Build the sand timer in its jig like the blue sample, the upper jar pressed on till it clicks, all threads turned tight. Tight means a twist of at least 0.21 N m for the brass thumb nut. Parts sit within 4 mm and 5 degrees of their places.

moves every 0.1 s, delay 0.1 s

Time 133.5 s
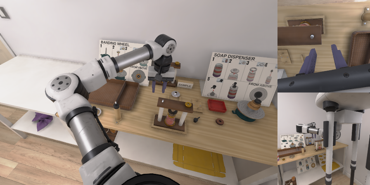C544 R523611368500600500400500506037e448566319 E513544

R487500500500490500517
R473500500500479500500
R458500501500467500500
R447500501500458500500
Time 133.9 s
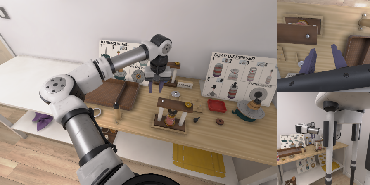C544 R515611369500600500401500484042e442566314 E513544

R440500501500453500500
R438500501499451500500
R437500501499450501500
R438500501500450501500
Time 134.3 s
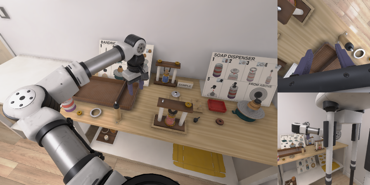C544 R493611369501600500429500429054e432565303 E513544

R438500501500450501500
R437500500500451500500
R437500501500451500500
R437501501499450501500
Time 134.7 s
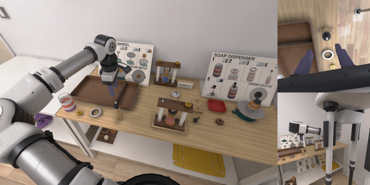C544 R465611369501600500498500400054e424562289 E513544

R437501501499450501500
R437501501500450501500
R439503501500450501500
R441508501500450501500
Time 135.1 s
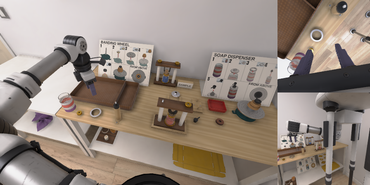C544 R437611370501600500568499426054e421561281 E513544

R447520501500449501500
R456533501499449501500
R470547501499454501500
R484557500500460501500
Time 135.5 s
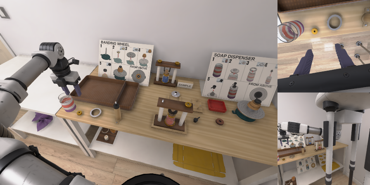C544 R414619370501600500600499495054e420564280 E513544

R494559500500467501500
R499555500500473501500
R501542500500480501500
R502528500500487501500
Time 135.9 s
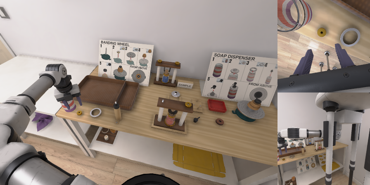C544 R409644370500600500589500546054e419575281 E513544

R501513500501494500500
R501504500501498500500
hold
hold
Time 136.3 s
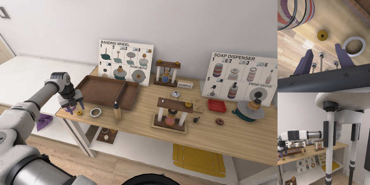C544 R409651370500600500582500557054e419578281 E513544

R496507505
R493515510499500500500
R494522511
R495524509
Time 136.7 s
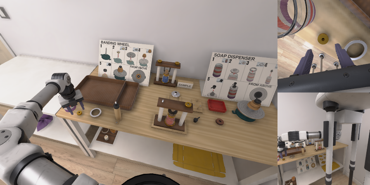C544 R408654373500600500582500557054e420581285 E513544

R497522504
R499518501
R500510500
hold
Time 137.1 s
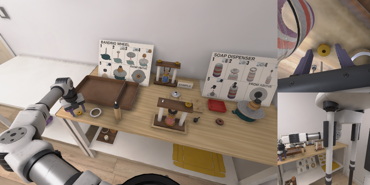C544 R406664375500600499582500557054e422586288 E513544

R500500500
hold
R500500500500500500460
R500500500500500500460
R500500500500500500460
hold
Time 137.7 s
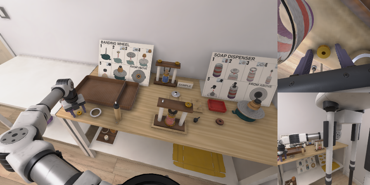C544 R406665375500600500582500557054e422586288 E513544

R500500500500500500460
R500500500500500500463
hold
hold
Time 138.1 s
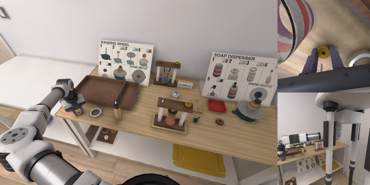C544 R406665375500600500582500557028e422586288 E513544

R500497500
R500487500500499500500
R500473500500498500500
R500457500500495500500e497481496
R499445501500493500500
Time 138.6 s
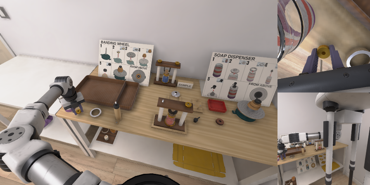C544 R407659375500600500581500558028e422583288 E513544

R500439501500493500500
R501437500500492500500
R508438499500491500500
R518442498499489500500
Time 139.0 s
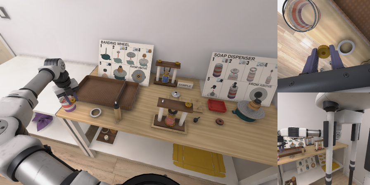C544 R407633375500600500574500567028e421571286 E513544

R534453497499487500500
R548466496500486500500
R557482494500487500500
R562493493500487499500
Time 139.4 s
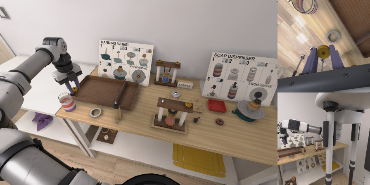C544 R421612374499600500560500580028e423558283 E513544

R564499493500487499500
R564500494499487499500
R564500494499487499500
R564500494500487500500
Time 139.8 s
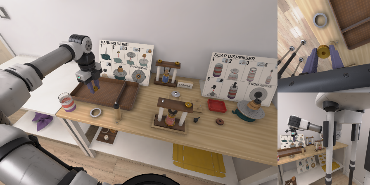C544 R448610370500600500544500590028e424552283 E513544

R564500493500487500500e508503518
R564500493500487500500e508509522
R563501494500487500500e514501525
R564500494500487500500
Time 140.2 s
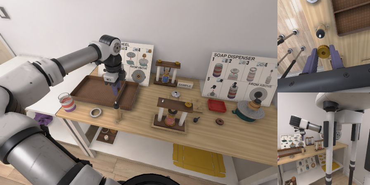C544 R476611367499600500525500597028e428552291 E513544

R564500493500487499500e520502530
R563500493500487499500e522507532
R563500494500487500500e528500532
R563500493500487500500e534493532
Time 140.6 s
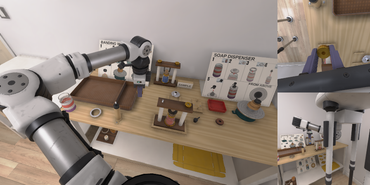C544 R504611365500600500505500600028e437551304 E513544

R562501493500487500500e536492530
R558503494500488500500
R546505496500490500500
R531507497500493500500
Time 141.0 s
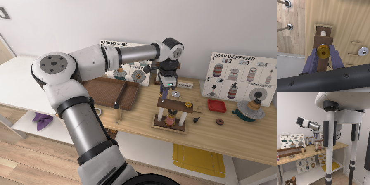C544 R531612362499600500486500599028e453548317 E513544

R515504498
R504501499500499499500
hold
hold
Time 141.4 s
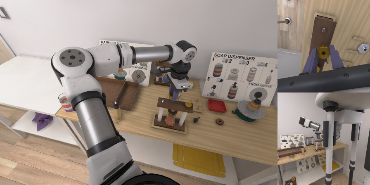C544 R540614361500600500480500598028e459548321 E513544

R490501500
R480502501
R477503501
R479504500
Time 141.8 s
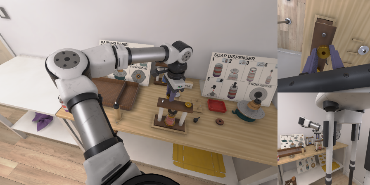C544 R536614361500600500480500598028e456548319 E513544

R487506500
R494508500
R499508500
R500508500
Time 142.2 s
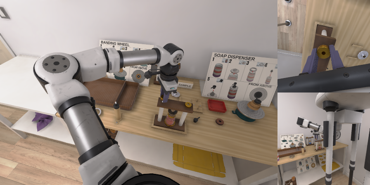C544 R530617361500600500480500598028e452549316 E513544

R500507500
R500507500
R500504500
R500502499
